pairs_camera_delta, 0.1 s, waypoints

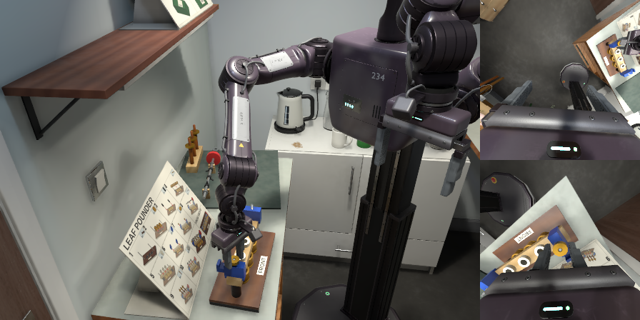R -16 271 1024, 4 85 52, -67 41 -62, 36. L 289 20 629, 4 85 52, -62 -39 68, 110. Base. Camera 930, -4 -85 -52

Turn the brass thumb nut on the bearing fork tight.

R: position x=+0 y=+0 z=+0 rotation rx=-0.1 ry=-4.0 rz=-2.6 | L: position x=+0 y=+1 z=+0 rotation rx=-0.1 ry=+0.0 rz=+0.0 | base forward=+0 left=+0 turn_left=+0.0
